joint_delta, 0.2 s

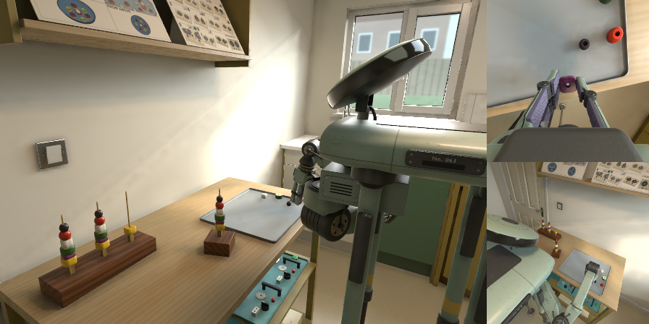R joints 119 79 -62 123 -88 108 -165, 442 -361 73, 20 -5 -98, -25 -97 0, 29. Torso joints 618. Base. Camera 32 809 574, 49 -83 -27, -86 -52 1

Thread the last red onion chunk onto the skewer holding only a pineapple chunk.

R490595487521579435560497 T502 B500500500
